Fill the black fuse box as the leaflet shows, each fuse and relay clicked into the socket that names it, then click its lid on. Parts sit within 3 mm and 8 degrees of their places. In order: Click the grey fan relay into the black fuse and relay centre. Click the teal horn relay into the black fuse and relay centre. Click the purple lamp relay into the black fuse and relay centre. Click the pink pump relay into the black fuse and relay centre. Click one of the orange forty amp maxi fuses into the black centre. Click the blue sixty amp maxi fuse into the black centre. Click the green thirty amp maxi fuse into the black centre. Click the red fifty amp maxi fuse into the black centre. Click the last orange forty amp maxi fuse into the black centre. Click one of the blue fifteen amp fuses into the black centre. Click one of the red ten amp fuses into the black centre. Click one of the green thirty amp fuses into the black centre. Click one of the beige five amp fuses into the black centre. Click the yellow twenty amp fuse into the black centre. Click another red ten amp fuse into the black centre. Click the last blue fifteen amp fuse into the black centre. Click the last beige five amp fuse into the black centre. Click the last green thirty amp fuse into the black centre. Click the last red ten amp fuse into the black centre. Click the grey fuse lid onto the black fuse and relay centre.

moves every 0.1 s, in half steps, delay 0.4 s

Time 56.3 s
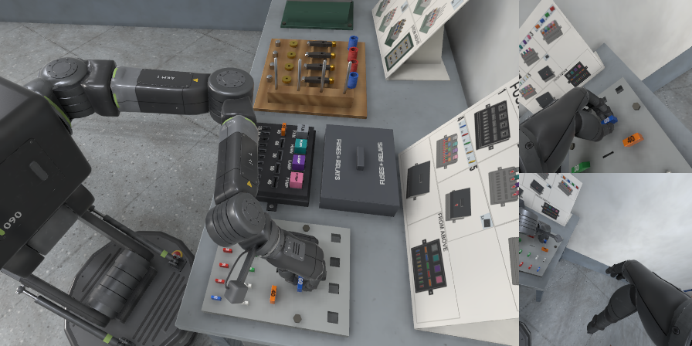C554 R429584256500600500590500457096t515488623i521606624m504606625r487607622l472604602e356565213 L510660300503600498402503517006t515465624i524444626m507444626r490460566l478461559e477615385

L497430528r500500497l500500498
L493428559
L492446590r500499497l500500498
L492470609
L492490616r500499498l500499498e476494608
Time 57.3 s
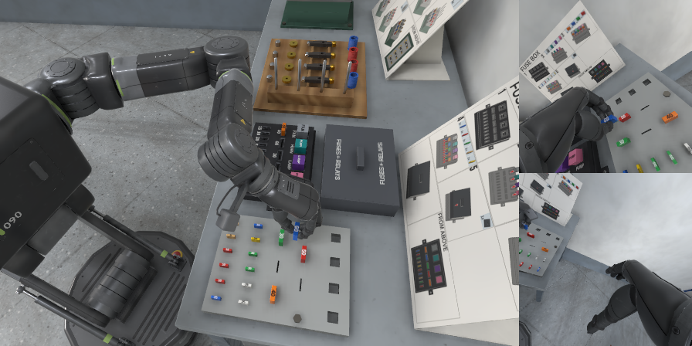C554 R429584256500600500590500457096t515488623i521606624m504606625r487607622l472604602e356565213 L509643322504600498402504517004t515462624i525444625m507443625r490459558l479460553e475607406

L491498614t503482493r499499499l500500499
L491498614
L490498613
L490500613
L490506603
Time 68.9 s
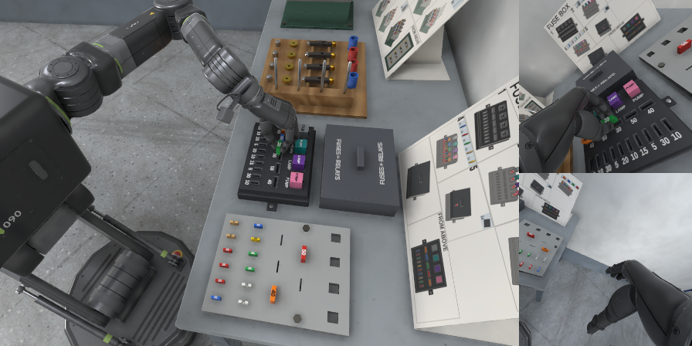C554 R429584256500600500590500457096t515488623i521606624m504606625r487607622l472604602e356565213 L503649378503600499402503517003t515463625i524445626m507444625r490458556l478459551e440605454

L500510500
L498508501
hold
hold
L500508500t504477490i497512495m499510495r499499500
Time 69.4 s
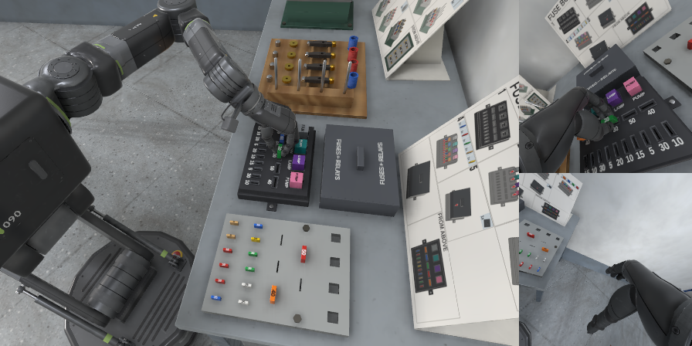C554 R429584256500600500590500457096t515488623i521606624m504606625r487607622l472604602e356565213 L503653378502600500400502510003t515463624i524445626m507444625r490458556l478459551e442606452

L498514501t505472487i496514494m499513494
L498518501t505471487i496515494
L498522501
L498524501m497513493
L498526501
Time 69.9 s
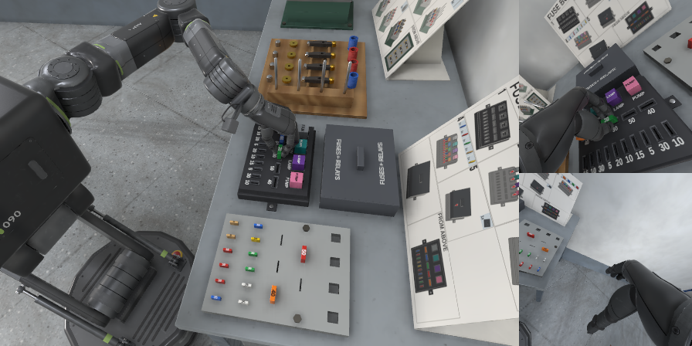C554 R429584256500600500590500457096t515488623i521606624m504606625r487607622l472604602e356565213 L503654378503600500401503510003t515463624i524445626m507444625r490458556l478459551e442606452

L498522501
Lt504472487r500499499
hold
hold
L500508503t502485495i499507497m501507497
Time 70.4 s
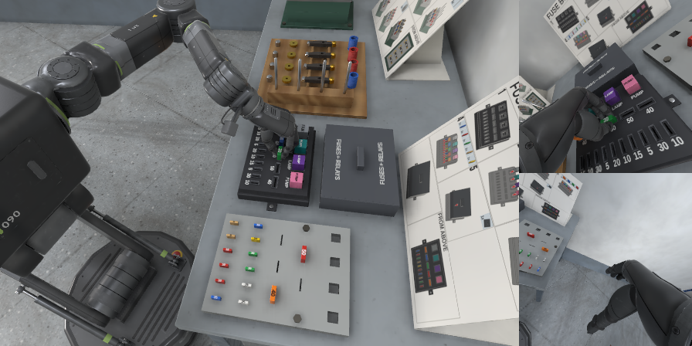C554 R428584256500600500590500457096t515488623i521606624m504606625r487607622l472604602e356565213 L503655378503600500401503510003t514463624i523446626m505444625r490457556l478459551e442606453

L498498501t501500500i500499500m500500501r500501500
L500498500t500501500m500499500
L500496500t500501500i499499500m499498500
L498484501t500501500i500498500
L499470498t500502500i500497500m499496500
L502454486500502500500t501505500i500492500m500494500r500502502l501502502
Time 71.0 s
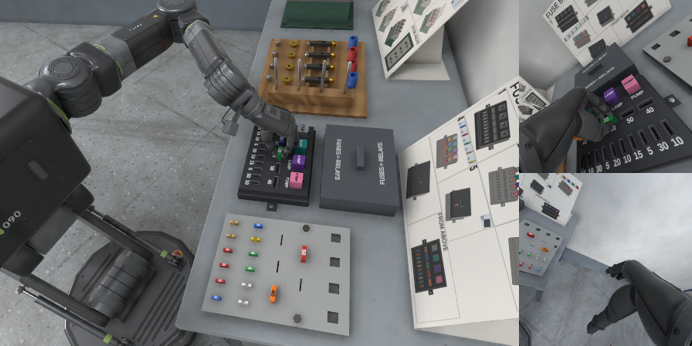C554 R429584256500600500590500457096t515488623i521606624m504606625r487607622l472604602e356565213 L503655378502600500400502510005t514464624i524444626m505443626r490457556l478458551e442606452

L504448466i500494500m501496500r500502506l501503503
L509460434500502500500t501503500r500500505l500502505e556498458
L512478406500502500500m501500500r500500504
L515492394500504500500m501500500l500500503
L515500391r500500502
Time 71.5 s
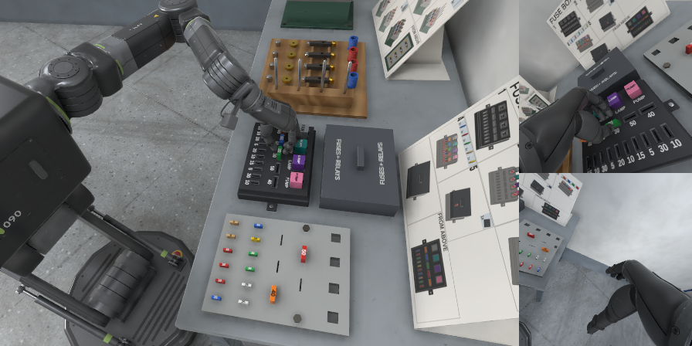C554 R429584256500600500590500457096t515488623i521606624m504606625r487607622l472604602e356565213 L503648377502600500401502510015t514468625i523439626m504438625r490459557l479460552e443606452

L515502394499502498500r500500502l501500502
L514500392499502498500r500500502e560504409
L514500395499504498500r500500502l501500502e552500408
L514500395r500500502e545500403
L514504395499504498500l500500501e538504401
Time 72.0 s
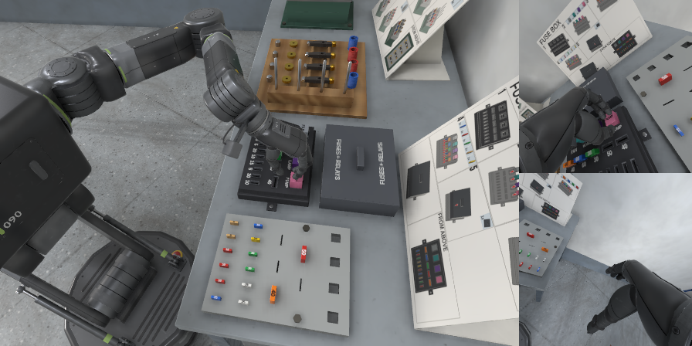C554 R429584256500600500590500457096t515488623i521606624m504606625r487607622l472604602e356565213 L507645352502600500401502513018t515470624i523437626m506437625r490459563l478461557e461607435

L513510398e529506405
L511524417499504498500
L506536444
L503538475499502498500
L499526493
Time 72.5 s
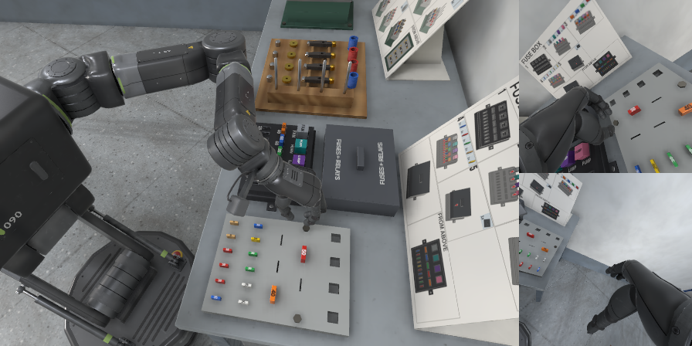C554 R429584256500600500590500457096t515488623i521606624m504606625r487607622l472604602e356565213 L511646325502600499401502516018t515470624i523436626m506437625r490459566l479461559e474608410

L498514501
hold
hold
hold
hold
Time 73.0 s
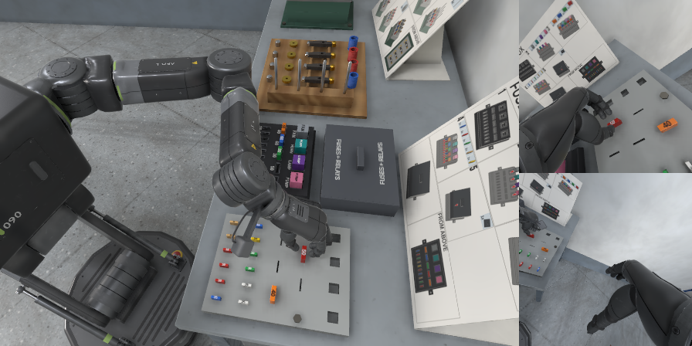C554 R429584256500600500590500457096t515488623i521606624m504606625r487607622l472604602e356565213 L512654314503600499402503517018t515470624i523436626m506437625r490459566l479461560e476612398

hold
L498498504
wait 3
L501506502
L501516502
L500524503
L498522501t500497500i500504500m500503500
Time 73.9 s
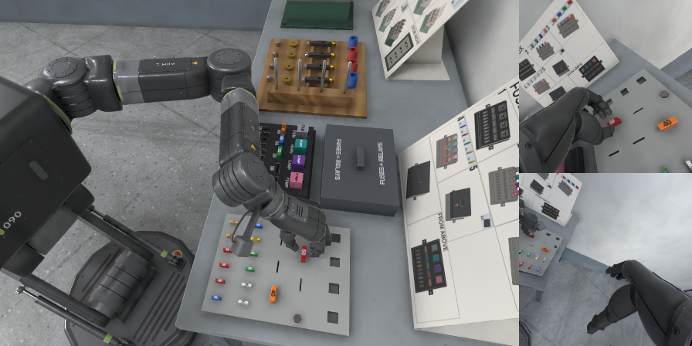C554 R429584256500600500590500457096t515488623i521606624m504606625r487607622l472604602e356565213 L512654315503600499402503517018t515470624i523436626m506437625r490459566l479461560e476613399

L498516501t500495500i500506500m500505500
L498510501t500495500i500507500m500505500
Lt500495500i500507500m500505500
Lt500495500i500507500m500505500
Lt500499500i500503499m500505500
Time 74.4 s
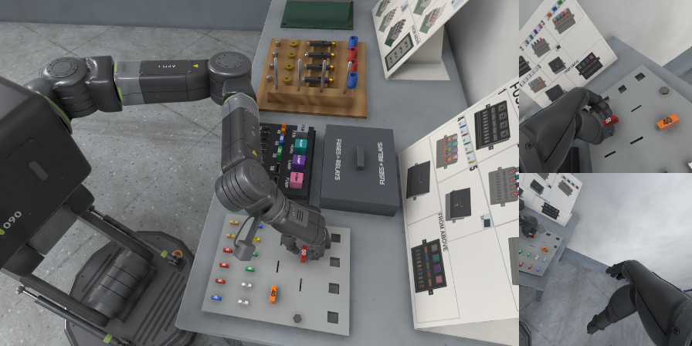C554 R429584256500600500590500457096t515488623i521606624m504606625r487607622l472604602e356565213 L513659315503600499402503517015t515469624i523438626m506438625r490459566l479461560e476615399

Lt500495498i499505498m500502499
L498500501t501487496i499507497m500504497r500500498l500499498
L498494501t502480492i498509496m499506495r500500497l501500497
L498484501t502480493i498510496m499507496l501499497
L498466501t502480493i497511496m499509496r500500497l501499497
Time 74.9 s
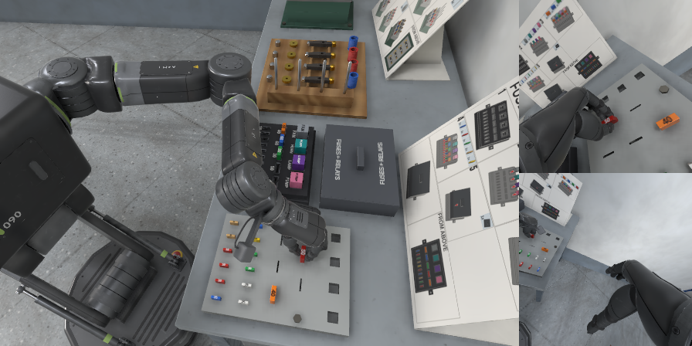C554 R429584256500600500590500457096t515488623i521606624m504606625r487607622l472604602e356565213 L513660315503600499402503517006t515466625i524445626m506444626r490459566l479461560e476615399

L497448505t503481493r500500497e502472503
L495434519l500500498
L489428544r500500497l500500498
L483440569
L480464587r500499497l500499498
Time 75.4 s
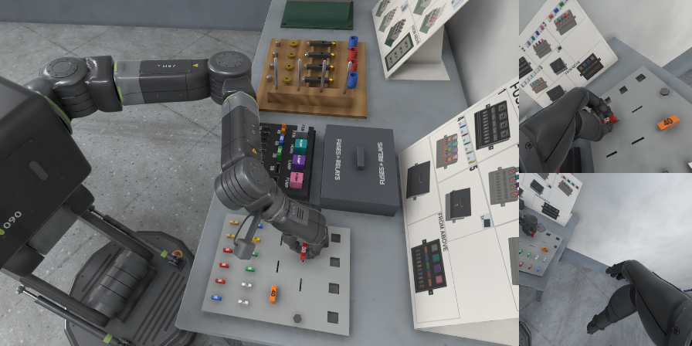C554 R429584256500600500590500457096t515488623i521606624m504606625r487607622l472604602e356565213 L513656315503600499402503517004t514463624i524445626m506444625r490459562l479460556e476614399

L479484596
L477496600
L476498598r500499498l500499498e454492593
L476498598
L476498598
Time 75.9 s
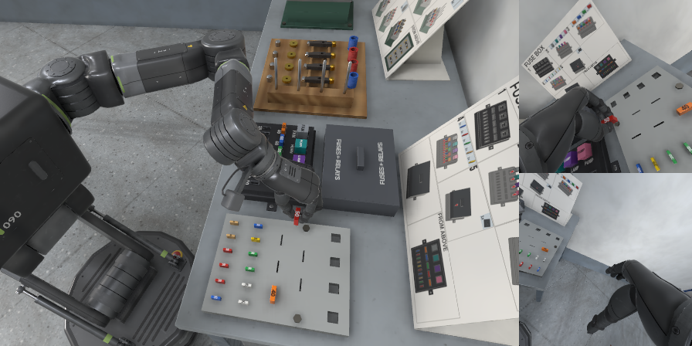C554 R429584256500600500590500457096t515488623i521606624m504606625r487607622l472604602e356565213 L509643330503600498402504517004t515463624i524445626m506444625r490459558l479459553e473608411

L476500598
L478510589
L483520572
L488526546
L493524521
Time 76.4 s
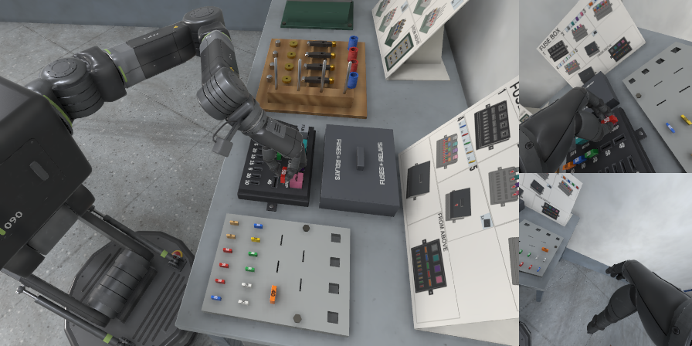C554 R429584256500600500590500457096t515488623i521606624m504606625r487607622l472604602e356565213 L504643356503600498402504517004t515463624i524445626m506444625r490458556l478458551e461607435

L498518504
hold
hold
hold
hold
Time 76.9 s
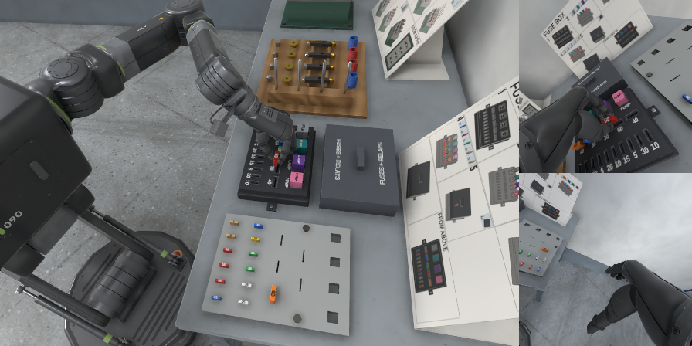C554 R429584256500600500590500457096t515488623i521606624m504606625r487607622l472604602e356565213 L501648369503600498402503517004t515463624i524445626m506444625r490458556l478458551e448607448

hold
L499498498
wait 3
L499508498500494500500
L500516497498488501500
L499518498498490501500
L500512500
L498508501
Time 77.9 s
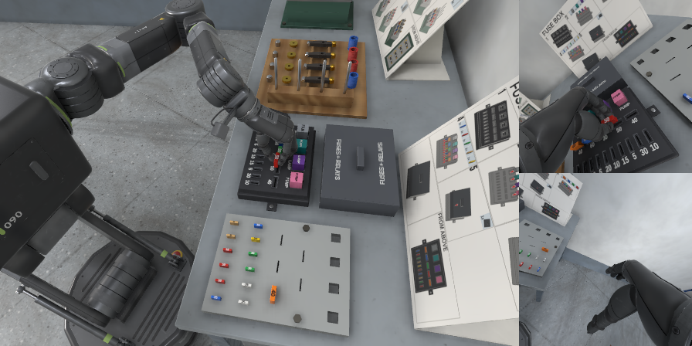C554 R429584256500600500590500457096t515488623i521606624m504606625r487607622l472604602e356565213 L501649369503600499402503517004t515463624i524445626m506444625r490458556l478458551e448607448

L498508501
L498508501
hold
hold
hold
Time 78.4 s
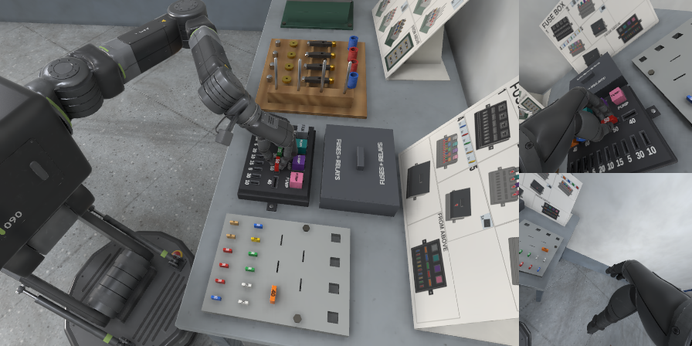C554 R429584256500600500590500457096t515488623i521606624m504606625r487607622l472604602e356565213 L501652368503600498401503511003t515463624i524445626m506444625r490458556l478458551e449608447

L497508500t504478491i497513494m499510495r499499500
L498514501t505473488i497516493m499512494
L498518501t505472488m499513494
L498522501i496516493
L498524501m500512494
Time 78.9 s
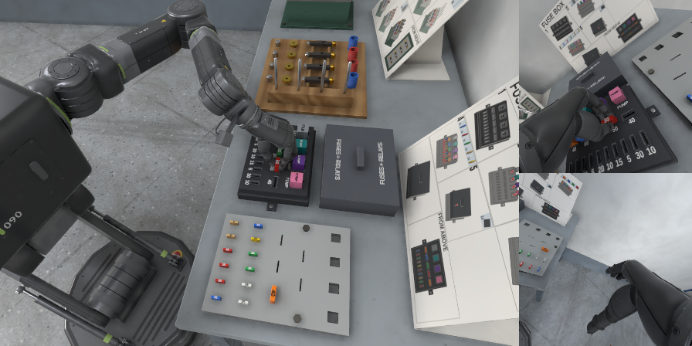C554 R429584256500600500590500457096t515488623i521606624m504606625r487607622l472604602e356565213 L501653368503600498401503511003t515463624i524445626m506444625r490458556l478458551e449608447

L498526501
hold
L497520502
hold
L498520501
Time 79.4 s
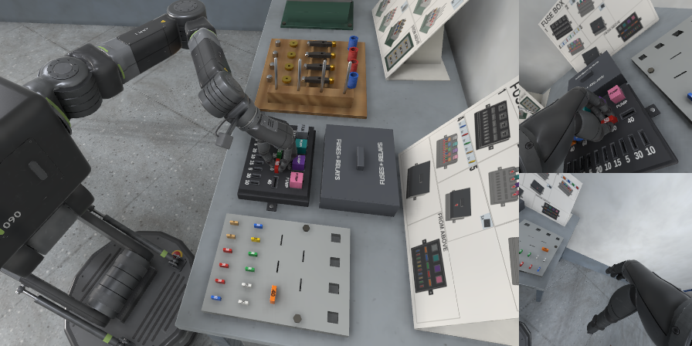C554 R428584256500600500590500457096t515488623i521606624m504606625r487607622l472604602e356565213 L501655368503600497401504511003t515464624i525446626m505445625r490457556l478458551e449608447

hold
L498514501t502485495i498507497m500506497
L497502500t500499500i500501500m500501500
L497498500t500501500i500499500m500499500
L499498498t500502500i500499500m500499500
L497490500t500502499i500498499m500498499
L497478500t500502500i500497500m500497500
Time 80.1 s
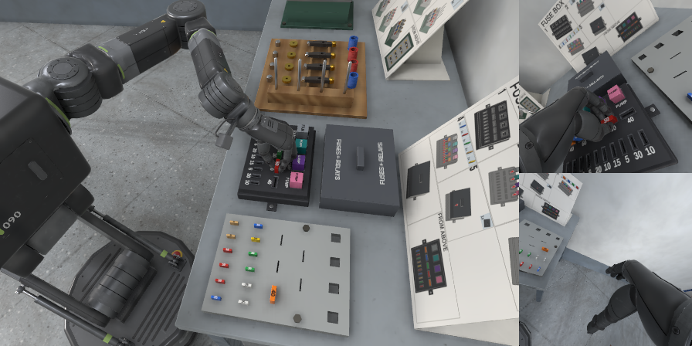C554 R428584256500600500590500457096t515488623i521606624m504606625r487607622l472604602e356565213 L501655368503600498401504511003t515464624i525446626m506444625r490457556l478458551e449608448

L498462491t500505500i500491500m500493500r500502503l500501503
L498448478t500503500i499493500m500495500r501503504e521486481
L495452453m500497500r500502506l501502506
L495470423t501500500i499499500l501501503
L492488399500502500500
